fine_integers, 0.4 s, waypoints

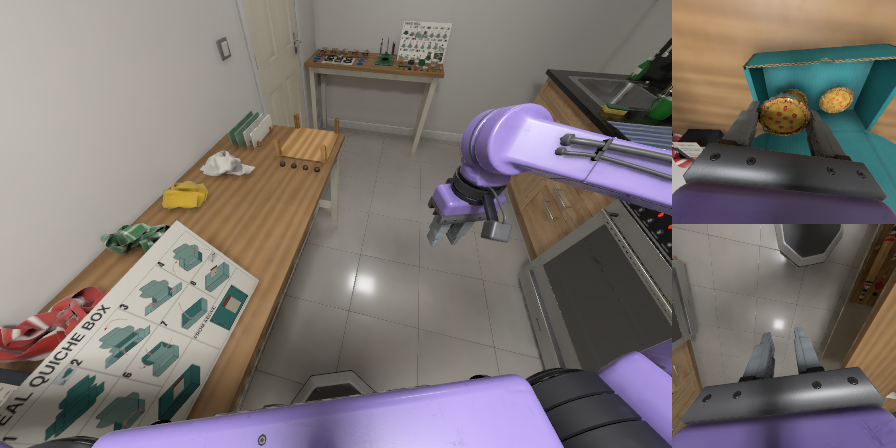R 360 -250 329, -1 0 -100, -1 100 0, 30. L -135 582 137, 11 22 -97, -90 45 -1, 65. Base. Camera 125 -9 693, 62 -7 -78, -11 -99 0
36022,-25026,32910,118,-31361,24,3020,-13460,58188,13681,-15408,24847,1837,6526,0,0,0

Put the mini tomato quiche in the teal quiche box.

36065,-25012,32881,118,-31362,41,3020,-19081,60240,10870,-15400,24915,1888,6383,13,0,0
